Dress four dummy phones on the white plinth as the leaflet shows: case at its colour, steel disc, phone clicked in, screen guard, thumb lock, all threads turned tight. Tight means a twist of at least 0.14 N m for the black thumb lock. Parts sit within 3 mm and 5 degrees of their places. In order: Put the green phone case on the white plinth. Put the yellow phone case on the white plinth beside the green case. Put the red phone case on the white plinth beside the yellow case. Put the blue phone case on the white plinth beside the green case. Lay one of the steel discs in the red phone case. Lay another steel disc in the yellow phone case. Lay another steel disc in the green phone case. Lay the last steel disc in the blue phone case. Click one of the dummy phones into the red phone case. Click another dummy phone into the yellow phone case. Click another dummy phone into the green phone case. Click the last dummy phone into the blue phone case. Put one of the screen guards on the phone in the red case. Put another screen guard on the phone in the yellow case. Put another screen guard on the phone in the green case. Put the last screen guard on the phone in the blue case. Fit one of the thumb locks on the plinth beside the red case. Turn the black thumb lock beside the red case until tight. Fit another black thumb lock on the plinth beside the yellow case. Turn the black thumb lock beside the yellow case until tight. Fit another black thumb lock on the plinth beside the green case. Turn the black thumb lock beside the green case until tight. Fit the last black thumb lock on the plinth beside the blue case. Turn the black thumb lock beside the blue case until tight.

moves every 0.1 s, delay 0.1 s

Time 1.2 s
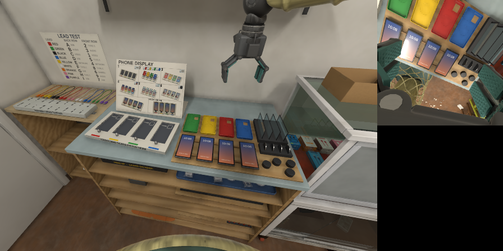C541 R549558383500600500600500499112e626483291

hold
B500500502
B500500507
B500500514
R499500500 B500500520
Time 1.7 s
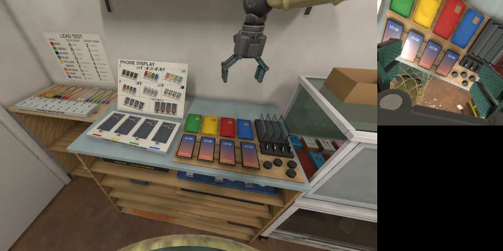C541 R549558383500600500600500499112e625483291

R498500500 B500500527
B500500534
B500500541
B500500547
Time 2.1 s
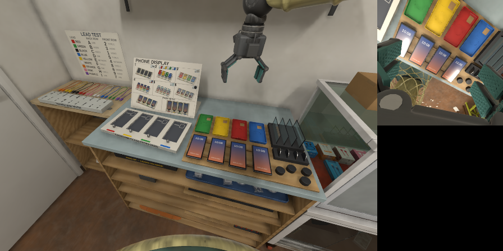C541 R548558383500600500600500499112e625483291

B500500552
R499500500 B500500558
R498500501 B500500562
B500500567
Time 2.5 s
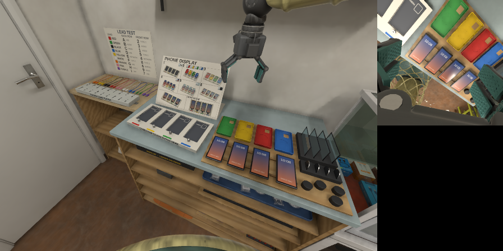C541 R548558383500600500600500499112e625483291

B500500571
B500500575
R499499499 B500500578
B500500581
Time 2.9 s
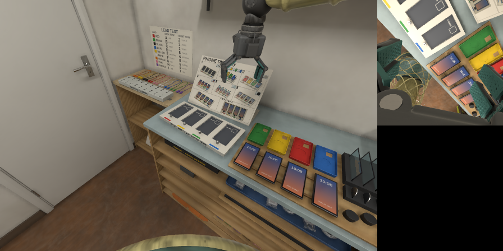C541 R548558383500600500600500499112e625483291

B500500582
R499500500 B500500584
B500500585
B500500586
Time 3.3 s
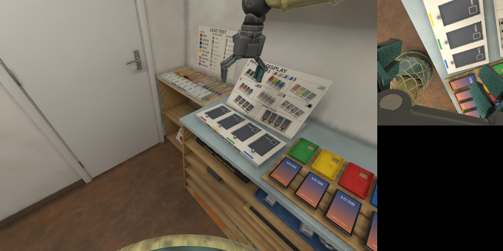C541 R548558383500600500600500499112e625483291

B500500585
B500500584
B500500582
B500500581
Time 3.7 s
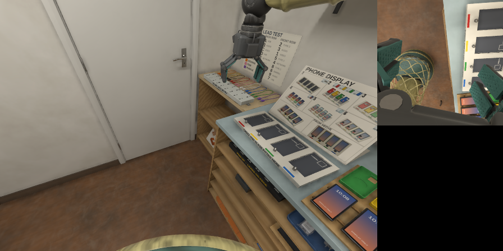C541 R548558383500600500600500499112e625483291

B500500578
B500500575
B500500571
B500500567
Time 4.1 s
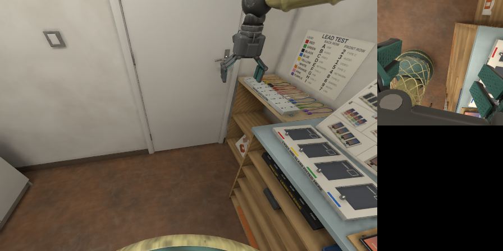C541 R548558383500600500600500499112e625483291

B500500563
B500500559
B500500553
R501499499 B500500547
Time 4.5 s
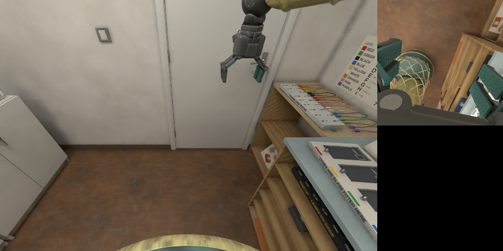C541 R548558383500600500600500499112e625483291

B500500541
B500500534
B500500527
B500500521
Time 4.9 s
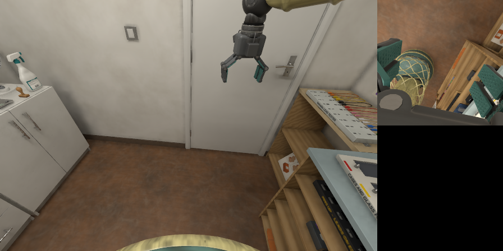C541 R548558383500600500600500499112e625483291

R501500499 B500500515
B500500507
B502500501
B508500495
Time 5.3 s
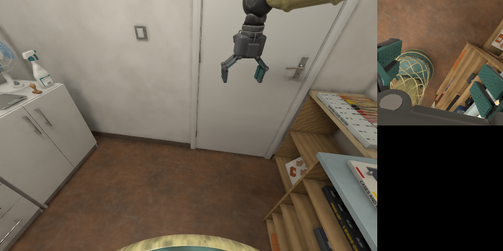C541 R549558383500600500600500499112e625483291

B516500490
B524500486
B532500483
B539499478
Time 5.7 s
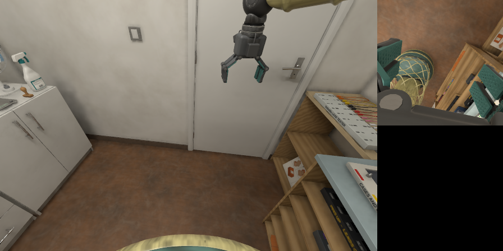C541 R549558383500600500600500499112e625483291

R501500501 B546499474
B552499473
B557498469
B562498466
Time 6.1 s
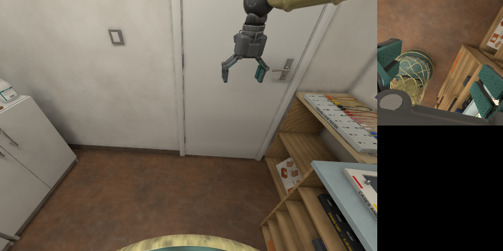C541 R549558383500600500600500499112e626483291

B566498466
B569498464
B571498462
B572497461
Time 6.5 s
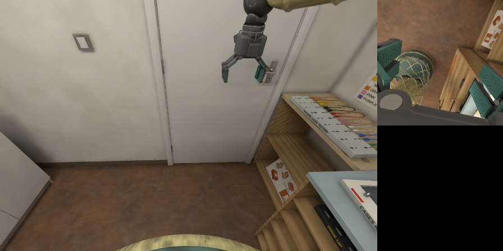C541 R549558383500600500600500499112e626483291

B572497461
B571498464
B570498464
B566498464
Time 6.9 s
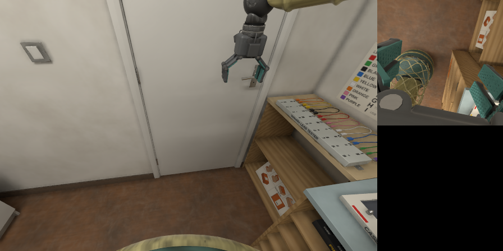C541 R549558383500600500600500499112e626483291

B563498466
B558498469
B553498472
B547499476
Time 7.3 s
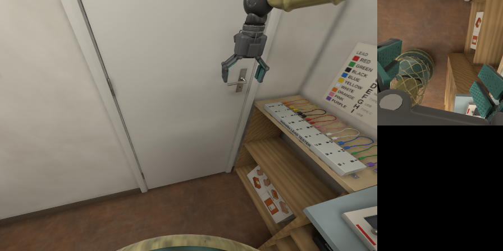C541 R549558383500600500600500499112e626483291

B540499480
B532499482
R498499498 B525499486
B517499492
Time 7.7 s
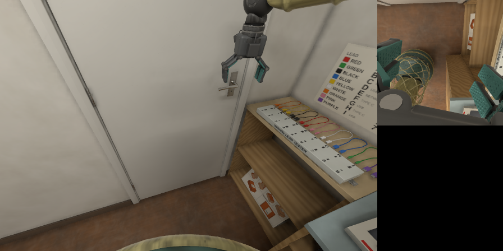C541 R549558383500600500600500499112e625483291

B509499497
R499499499 B502499498
B500499493
B499499485
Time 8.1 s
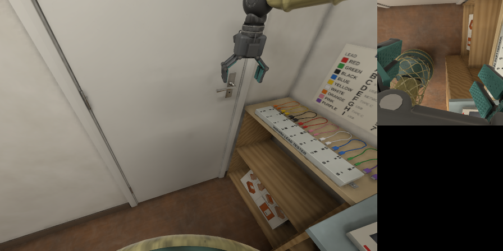C541 R549558383500600500600500499112e626483291

B499499478
R501500500 B500499471
R501499499 B500499465
B499499459
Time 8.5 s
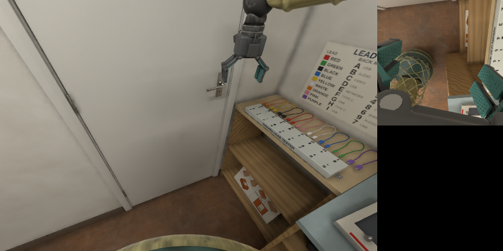C541 R549558383500600500600500499112e626483291

B500499454
R500499499 B500499448
B500499442
R500500499 B500499437
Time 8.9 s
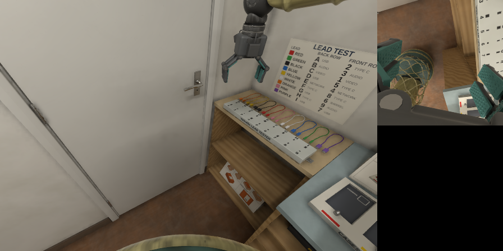C541 R549558383500600500600500499112e626483291

B499499433
R500500500 B499499429
R500499499 B500499424
B500499421
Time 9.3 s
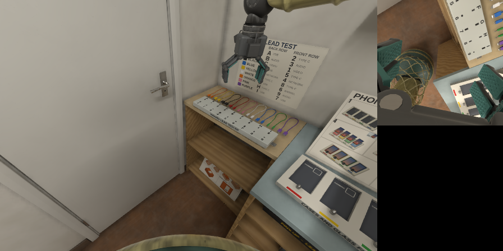C541 R549558383500600500600500499112e626483291

B499499419
B499499417
B499499415
R500500500 B499499415
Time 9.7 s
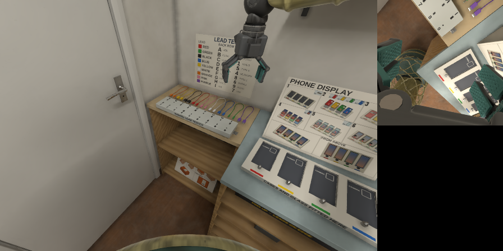C541 R549558383500600500600500499112e626483291

B499499414
B499499415
B499499415
B499499417
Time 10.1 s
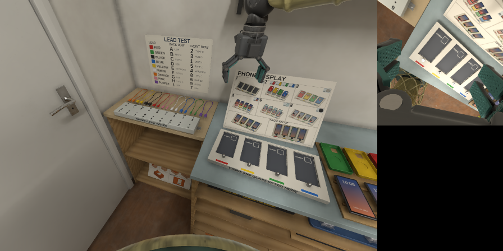C541 R549558383500600500600500499112e626483291

B499499420
B499499422
B499499424
B499499428
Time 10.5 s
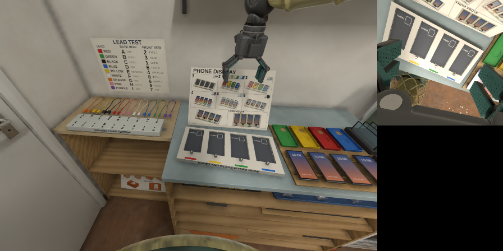C541 R549558383500600500600500499112e626483291

B499499433
B499499437
R498499500 B499499441
B499498447
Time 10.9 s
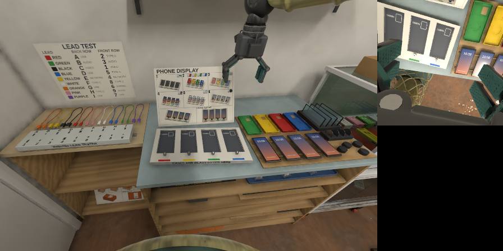C541 R549558383500600500600500499112e626483291

B499498453
B499498459
B499498464
R499500500 B499498471
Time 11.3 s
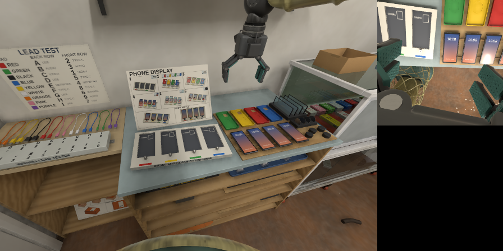C541 R549558383500600500600500499112e626483291

B500498478
R498500501 B500498485
R498500501 B500498493
hold
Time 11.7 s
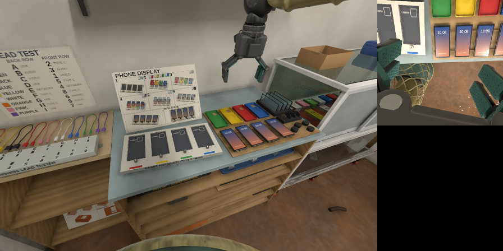C541 R549558383500600500600500499112e625483291

hold
hold
hold
R499499502500499500500 B500500500
R498502505500498500500
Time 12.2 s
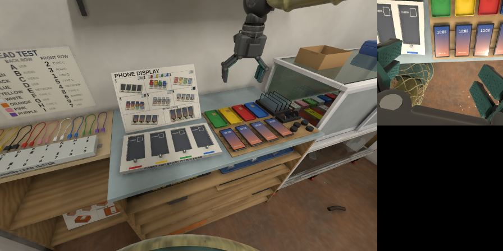C541 R549558383500600500600500499112e625483291

R496518513500496500500
R494536520500494500467
R494546524500493500500e494517530
R493547524500493500500e494520531
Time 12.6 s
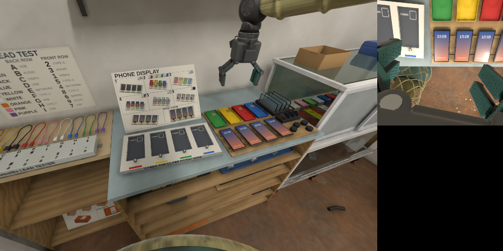C541 R547568389500600499600500506108e623487300

R494546524501493500500e493520530
R493547524501492500500e491520530
R493547524501492500500e491521530
R493547524501492500500e490523529
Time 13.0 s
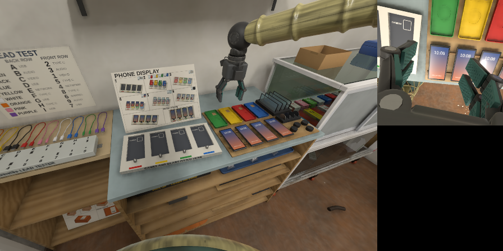C541 R544588400500600499598500518079e619496314

R494547523501493500500e490524528
R494547521501494500500e490524527
R495545518501494500500e491522524
R496541514501495500500e493520520
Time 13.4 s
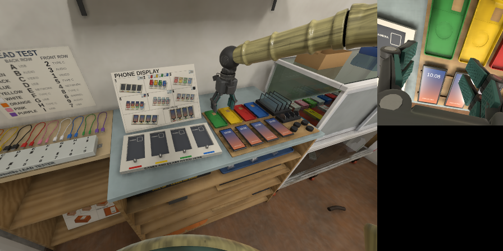C541 R542608409500600499596500527079e614506326

R498530510501497500500
R498519506
R499509502
hold
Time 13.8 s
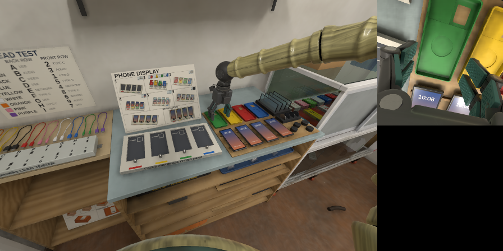C541 R541621413500600499595500531079e612511330

hold
hold
hold
hold
hold
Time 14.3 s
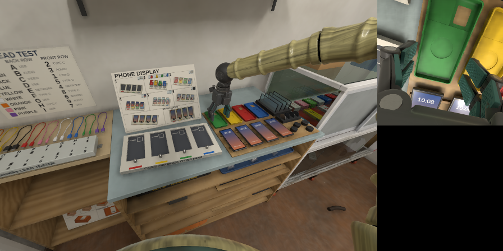C541 R541621413500600500595500531079e612511330

R499507500
R498515500500499500500
R498517500
R499513500
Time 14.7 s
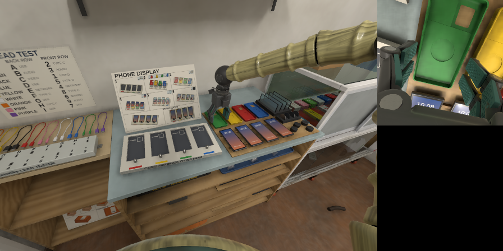C541 R540626413500600500595500532079e611513332

R500507499
hold
hold
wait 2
R499499500500500500491
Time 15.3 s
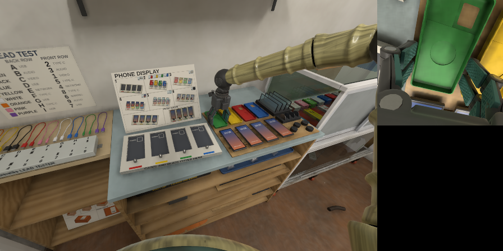C541 R541627413500600500595500532079e611513332

hold
hold
R500500500
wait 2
R498490496e504498496
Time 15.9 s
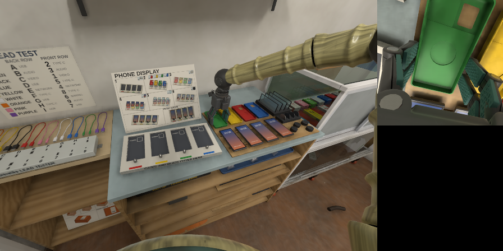C541 R540627413500600500595500532075e611513332

R494480491
R484474479500501500500
R473475469500502500500
R463483463500502500500e488479491
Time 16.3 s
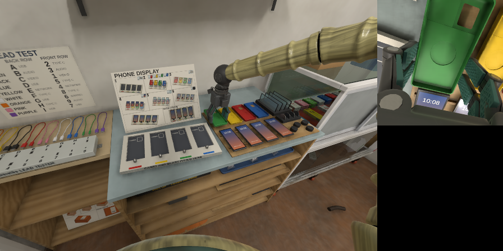C541 R536619406500600500595500531075e610506327

R459493462e483484497
R456500465499502500500e477486501
R453500468499503500500e471486503
R451500468e468487504
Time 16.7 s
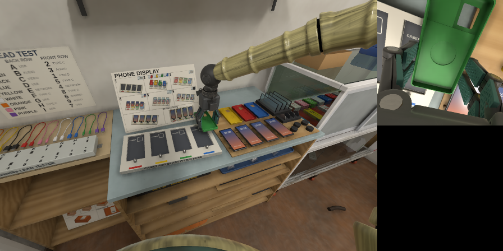C541 R518616391500600500596500528075e600499327

R451501469500502501500e467488504
R456503471500502501500e468490504
R461505473500502500500e470492504
R471505479
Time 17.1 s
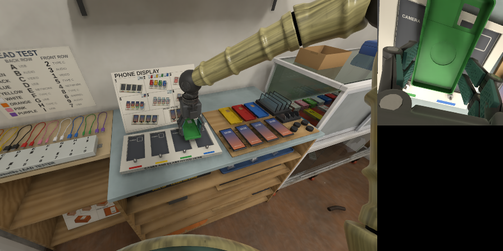C541 R498617378501600500597499525075e586494329

R482506485500501501500
R492503493
hold
R500500500
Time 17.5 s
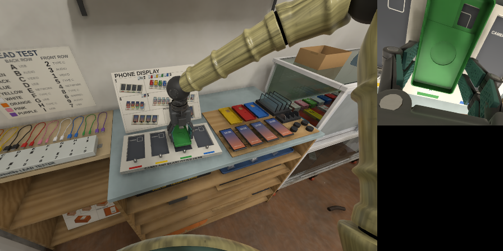C541 R491619373500600500597500524075e582493329

hold
hold
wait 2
R501505497
R502510494499500500500
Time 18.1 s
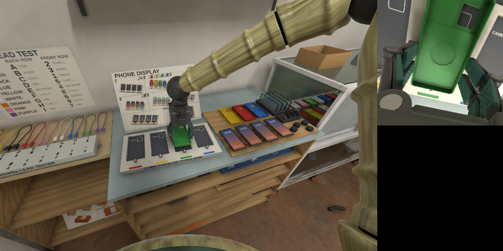C541 R492619373500600500597500524075e582493329

R501511495
R500508499
R500505500
R500504500
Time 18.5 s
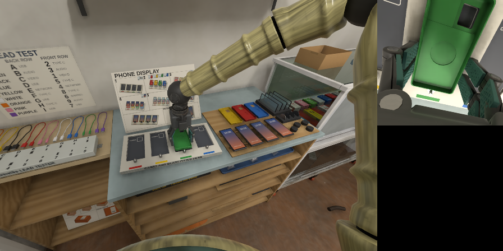C541 R492624371500600499597500524075e581495331

R500504500
R500504500
R500503500
hold
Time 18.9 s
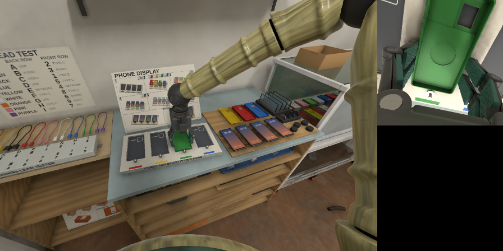C541 R492625371500600499597500524075e580495331

hold
hold
R499500500500500500510
R499500500500500500508
hold
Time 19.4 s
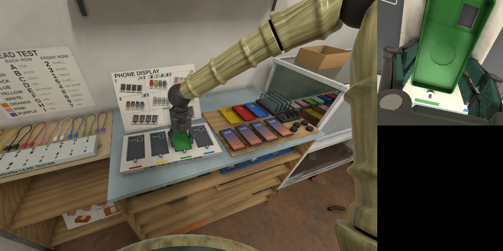C541 R492626371500600499597500524083e580495331

R500499500
hold
hold
hold
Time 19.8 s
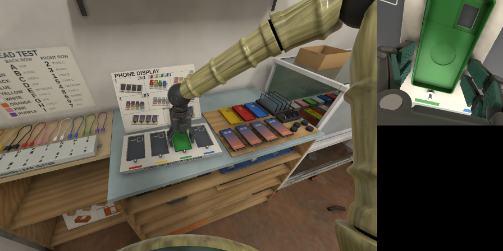C541 R492625371500600499597500524084e580495331

R503490502e508499497
R508480505500499500500e516497493
R521474514e525497490
R533475522500499500495e533499489
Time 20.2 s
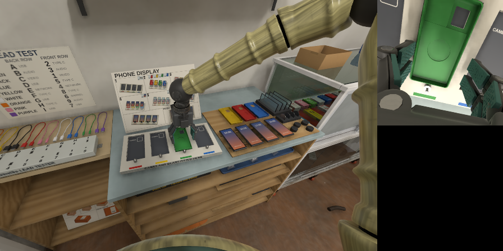C541 R496618374500600500597500525084e587494329

R542484529500499500500e536505492
R546494532e534511495
R546499532500498499500e532514497
R546500532e529514497
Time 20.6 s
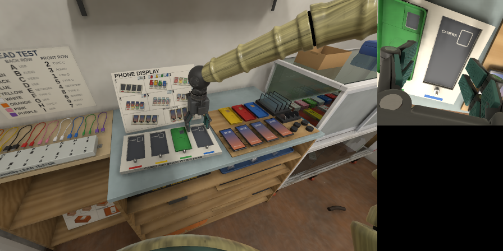C541 R515614387499600500596501527079e602498326

R547500532500498499500e527513497
R547499533e526514497
R546500533500499500500e523514498
R546501532501499500500e521514498
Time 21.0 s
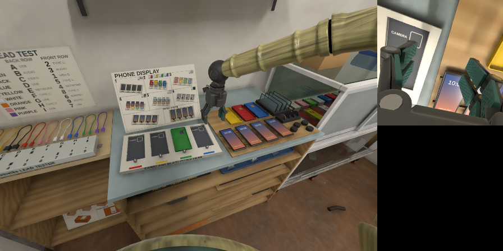C541 R536614402499600499596501529079e613505325

R546500532501498499500e519515499
R545502532e516516500
R541511529500499499500e512517504
R534518524e510518506
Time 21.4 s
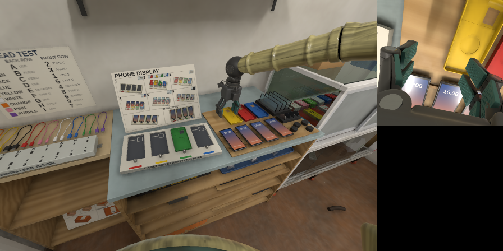C541 R555616415500600499595501531079e621512325

R523519516501499499500e506514506
R513515510
R505508504
hold
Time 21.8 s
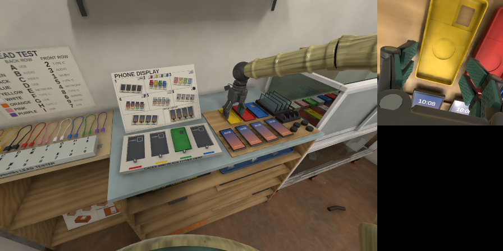C541 R562623420500600500595500532079e623517327

hold
hold
hold
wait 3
R499505500
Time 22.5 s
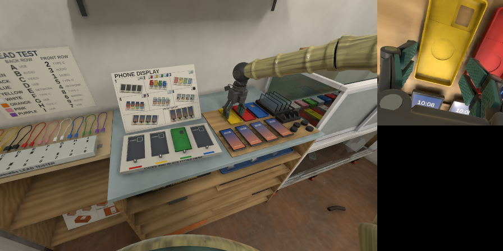C541 R562623420500600500595500532079e623517327

R499510501500500501500
R500512501
R500510500
hold
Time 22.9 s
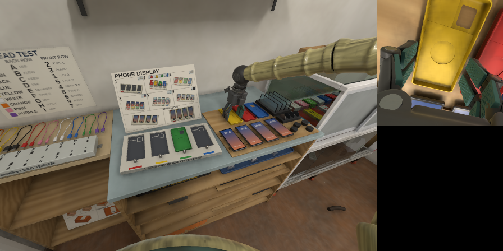C541 R562627420499600500595501532079e622519328

R499501499
R500500500
hold
R500500500500500500491
